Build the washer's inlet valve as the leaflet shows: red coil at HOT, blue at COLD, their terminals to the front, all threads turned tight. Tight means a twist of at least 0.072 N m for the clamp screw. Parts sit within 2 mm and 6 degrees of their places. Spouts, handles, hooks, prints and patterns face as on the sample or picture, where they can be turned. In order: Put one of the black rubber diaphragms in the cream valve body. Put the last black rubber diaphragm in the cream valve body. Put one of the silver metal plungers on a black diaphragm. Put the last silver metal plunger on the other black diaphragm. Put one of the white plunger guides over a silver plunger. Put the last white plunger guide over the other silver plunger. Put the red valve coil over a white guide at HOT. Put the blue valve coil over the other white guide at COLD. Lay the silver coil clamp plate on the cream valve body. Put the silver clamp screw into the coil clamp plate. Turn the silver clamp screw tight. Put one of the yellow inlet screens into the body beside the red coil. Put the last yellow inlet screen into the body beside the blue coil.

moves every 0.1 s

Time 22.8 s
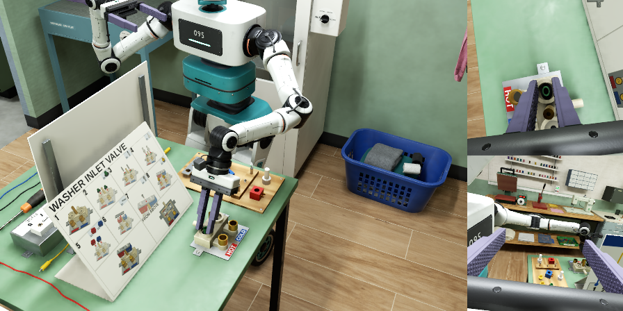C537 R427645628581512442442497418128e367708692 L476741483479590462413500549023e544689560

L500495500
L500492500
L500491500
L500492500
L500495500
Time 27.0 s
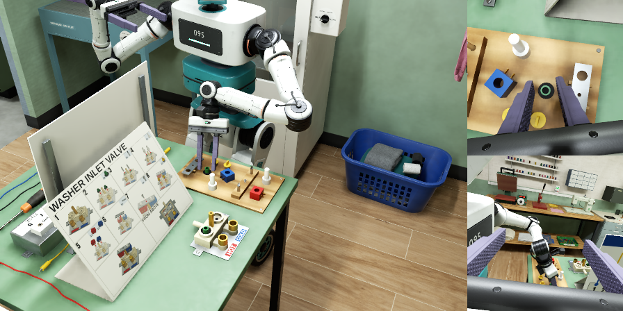C537 R427645628581512442442497418128e367708692 L473748561494590456401501514036e547694562

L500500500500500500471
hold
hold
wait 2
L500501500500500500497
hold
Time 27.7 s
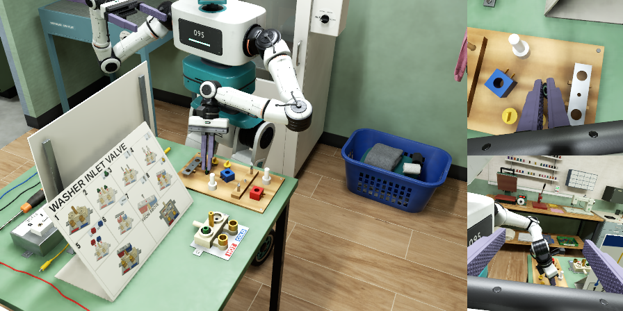C537 R427645628581512442442497418128e367708692 L473748561494590456401501514007e547694562

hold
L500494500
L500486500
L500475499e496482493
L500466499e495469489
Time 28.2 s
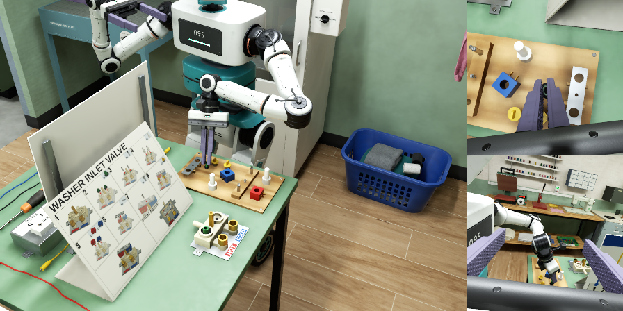C537 R427645628581512442442497418128e367708692 L473739561494590456401500514008e546690561

L501464495e499465490
L502468488e505467494
L504480474500500500495e514477500
L506493462500500500495e523488504
L508501453
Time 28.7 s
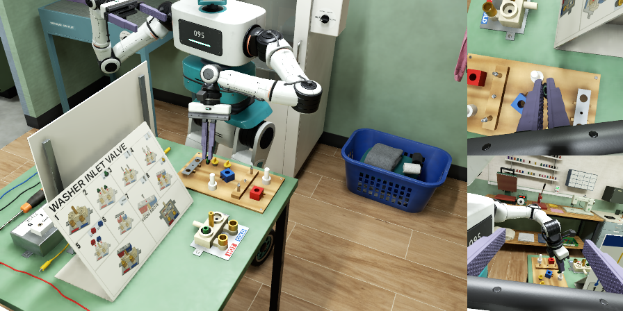C537 R427645628581512442442496418128e367708692 L476728548494590457401501514007e551676559

L508504449
L508505448
L508505448
L508506448
L509507448500500500500
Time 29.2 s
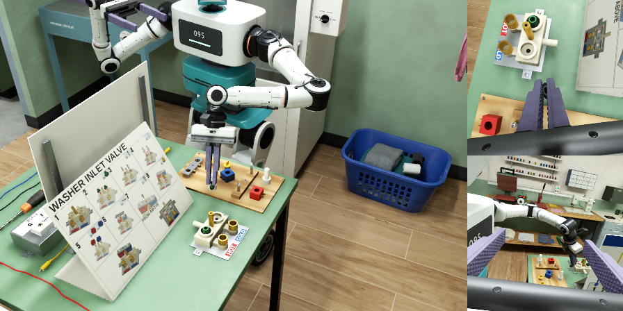C537 R427645628581512442442497418128e367708692 L480731519495590457401501514007e558675561

L508507449
L507507451
L506507461
L504508473
L501508486
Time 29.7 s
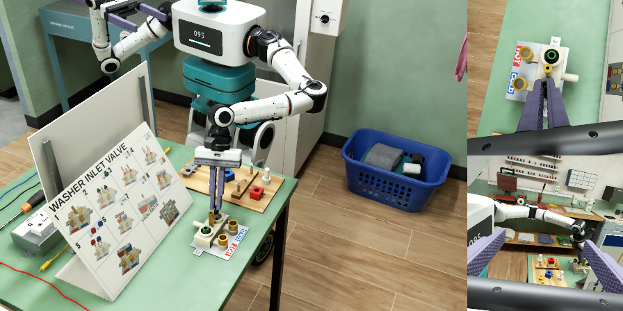C537 R427645628581512442442497418128e367708692 L484735498494590457401501514007e555676560

L500507495
L500505499
L500503500
L499502501
hold
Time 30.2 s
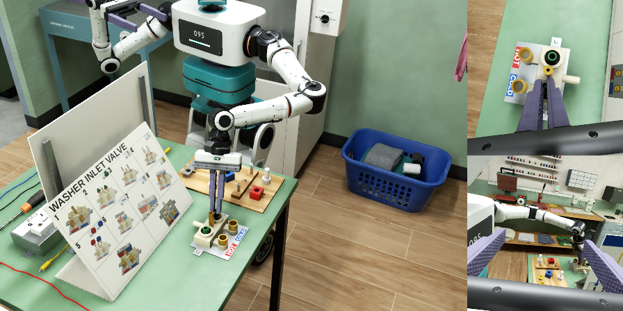C537 R427645628581512442442497418128e367708692 L484737497494590457401501514007e555677560

hold
hold
L501502500
L502504500
L502506500
L500507500
